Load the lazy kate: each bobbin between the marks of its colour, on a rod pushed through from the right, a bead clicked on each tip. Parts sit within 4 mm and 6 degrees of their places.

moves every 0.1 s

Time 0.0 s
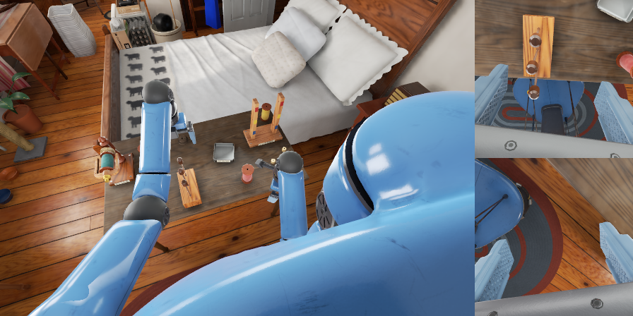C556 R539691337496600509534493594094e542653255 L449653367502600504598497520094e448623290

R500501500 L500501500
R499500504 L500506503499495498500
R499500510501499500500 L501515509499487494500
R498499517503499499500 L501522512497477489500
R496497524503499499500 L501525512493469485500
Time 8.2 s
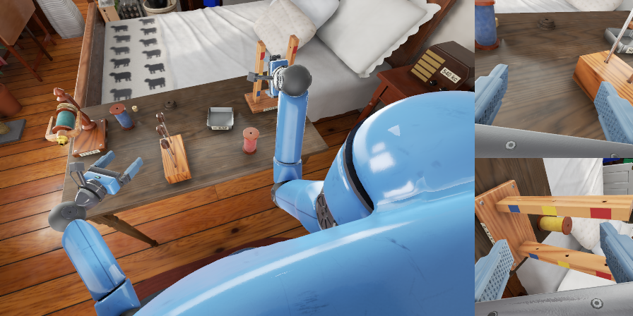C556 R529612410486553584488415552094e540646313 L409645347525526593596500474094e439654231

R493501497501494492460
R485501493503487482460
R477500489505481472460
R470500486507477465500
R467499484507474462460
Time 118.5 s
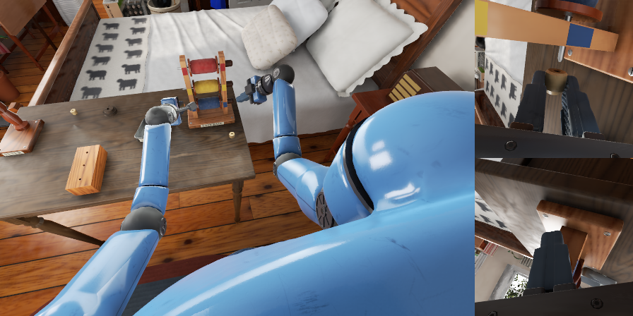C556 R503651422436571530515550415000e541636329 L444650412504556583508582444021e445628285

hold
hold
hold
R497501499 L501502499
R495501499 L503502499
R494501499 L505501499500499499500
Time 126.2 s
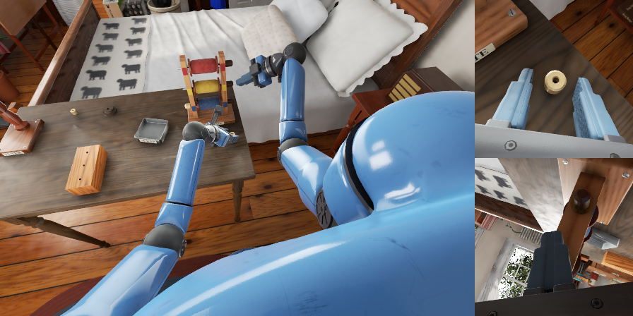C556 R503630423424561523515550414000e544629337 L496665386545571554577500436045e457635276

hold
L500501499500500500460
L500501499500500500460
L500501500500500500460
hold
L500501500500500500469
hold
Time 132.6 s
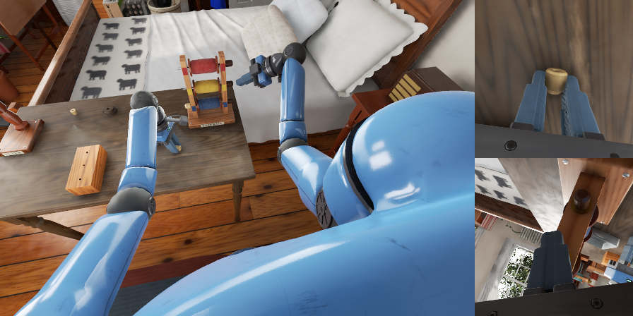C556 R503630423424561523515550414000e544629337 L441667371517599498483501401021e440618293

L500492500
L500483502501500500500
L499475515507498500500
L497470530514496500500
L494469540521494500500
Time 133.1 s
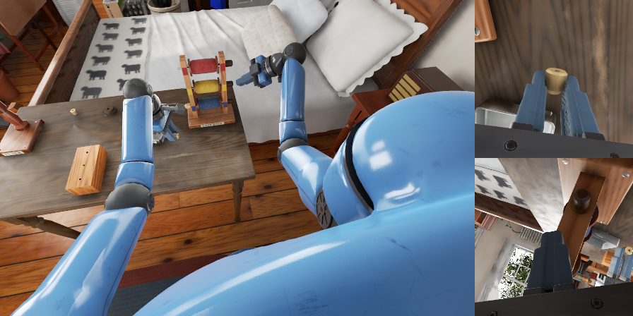C556 R503630423424561523515550414000e544629337 L441654380517598513487515402021e440615295

L491470544526492501500
L490472542528490501500
L490472539529490500500
L490472535529491500500
L492471533529491500500
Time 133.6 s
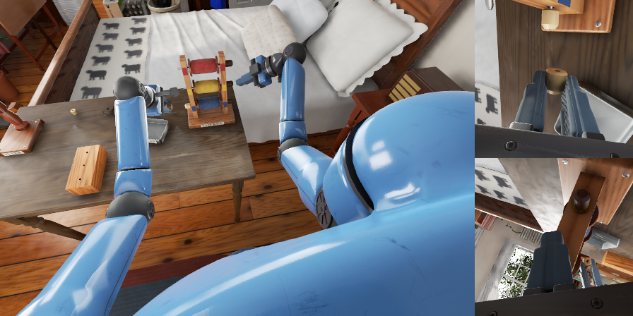C556 R503630423424561523515550414000e544629337 L436639400511580558501559419021e439620291

L500473529527491500500
L509476525523493500500
L517485517514496501500
L520495509506498501500
L517500504502499500500
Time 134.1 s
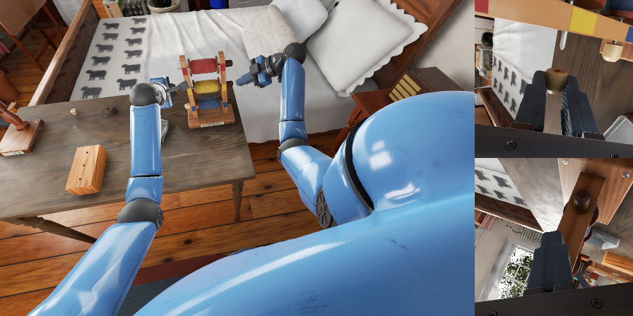C556 R503630423424561523515550414000e544629337 L442628412503556583509582444021e444624288

L511501502
L506501501
hold
hold
R497501499 L502502500500501499500
R495501498500499500500 L504502500
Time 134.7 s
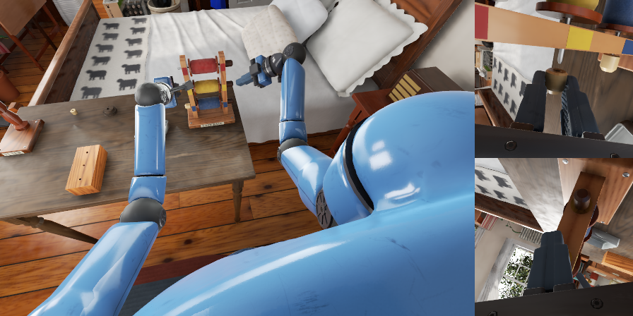C556 R503630423424561523515550414000e544629337 L444628412503556583509582444021e445624289

R494501498 L504502500499501500500
R495501499 L505501500
R496501499 L506501501
R496501499 L506501501
R496501499 L507500501
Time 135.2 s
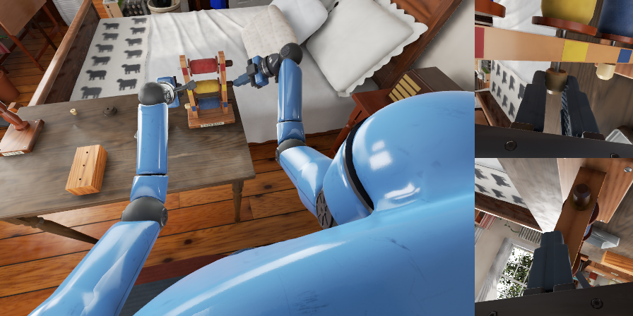C556 R500630422424561522515550414000e543629337 L447629413504557582509582443021e446623289

R495500499 L507501501
R493500498 L506501500
R491501497 L505500500
R488501497 L507500501
R486501497 L509500501
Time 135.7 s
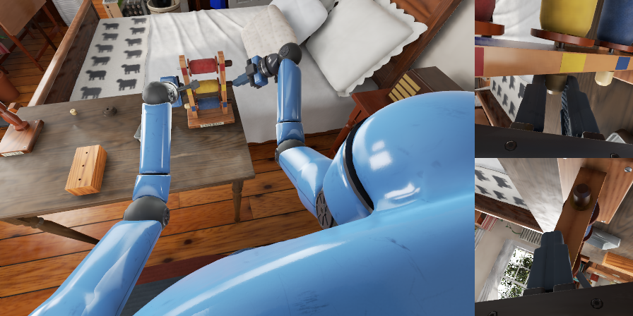C556 R499630422425562523515550414000e542629337 L449629413502557582509582443021e447623289

hold
hold
hold
R490502497 L506501500
R493502498 L504501500
R497502499 L502501499
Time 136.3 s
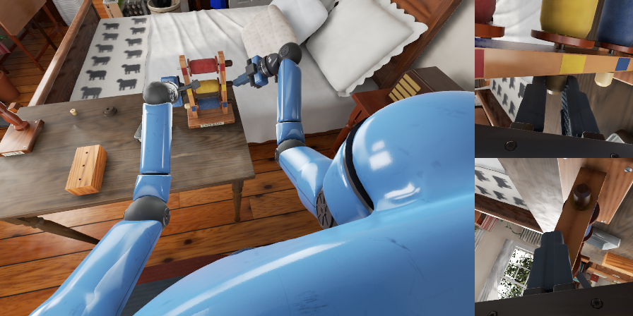C556 R500630422425562523515550414000e542629337 L449629413503557582509582443021e447623289

R501501499500499501500 L500501499
R504501500 L498501499
R506501501 L496500498
hold
R502500500
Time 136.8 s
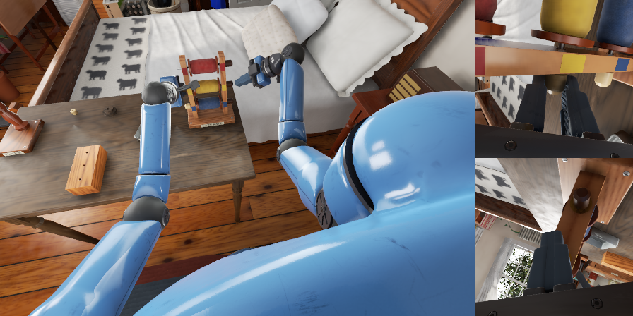C556 R502630422424561522515550415000e544629337 L450629413504557582509582443021e447623289

hold
L497501499
hold
L498501499
L499501499500500500516
hold
L499501499
hold
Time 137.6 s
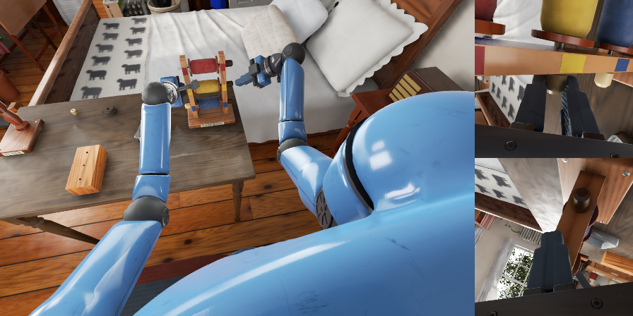C556 R502630423424561522515550415000e544629337 L450629413505557582509582443026e447623289

hold
hold
hold
hold
R506501501 L497497493
R512499500501500500500 L493492485
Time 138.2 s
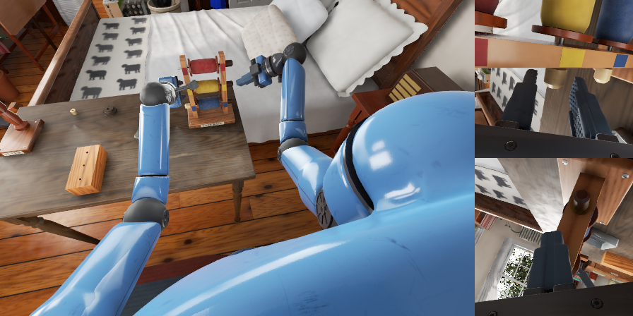C556 R504630423424561522515550415000e545629337 L448628411504557582509582443037e447624288

R514489493503498502500 L486487476500499499500
R511479484505496503500 L479482468500497496500
R499472476506494504500 L469484460500493490500
R485469471507493505500 L459488457501489484500
R478469470508493505500 L451494458501484477500
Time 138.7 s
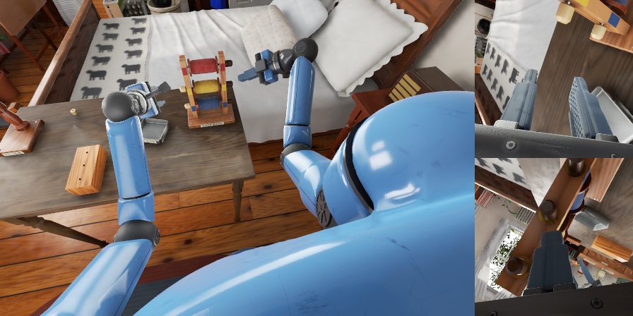C556 R503616412418553522519560422000e546631334 L432619391504555583532578447037e440633279

R475469472508493505500 L447499461501480472500
R473469475507494505500 L445502463502478470500
R472467478507494505500 L445504463502477469500
R471466479508493504500 L445505463502477469500
R471466480508493504500 L445505463502477469500
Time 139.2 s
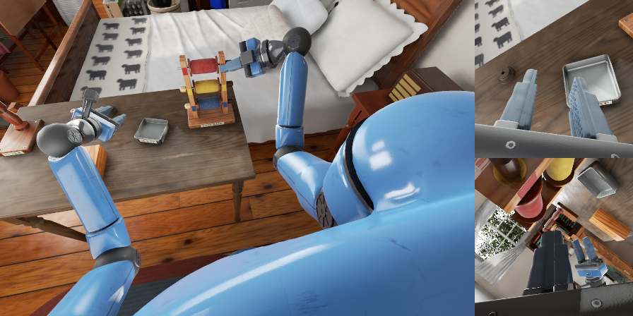C556 R488597399412543519522573435000e541632334 L401620370499551586586544475037e429641265

R473467479507493502500 L446505462502477469500
R476468478506493500500 L449505463503478470500
R483474481504494497500 L459505469502482476500
R491482486502495496500 L471503478501487483500
R497492493501497497500 L485502489501493491500
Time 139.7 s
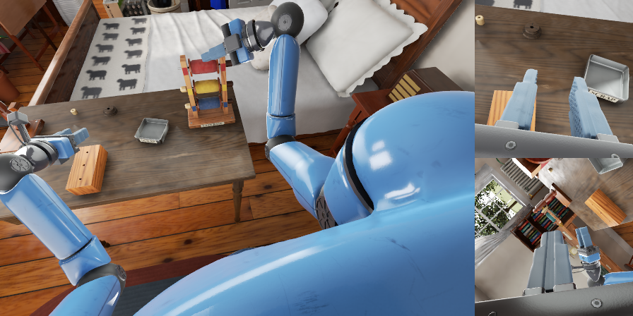C556 R478583389412545513531577444000e535626340 L379622354493550586600500508037e421644255

R500499498
hold
hold
B500500499
B504503492
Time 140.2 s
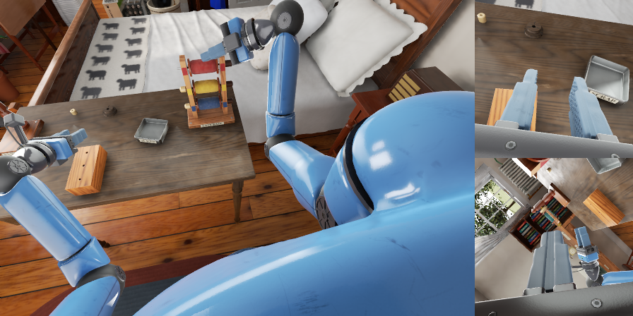C556 R478583389412546512532577444000e534625340 L379622354493550586600500508037e421644254

B511509479
B518515463
B524520452
B529523444
B531524440
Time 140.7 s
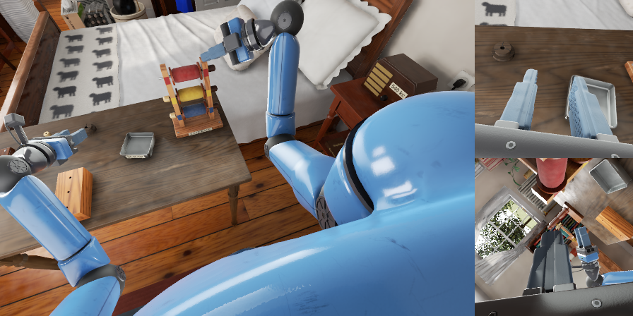C556 R478583389412546512532577444000e534625340 L379622354493550586600500508037e423644252

B529522441
B526520447
B522517456
B516512468
B508506483
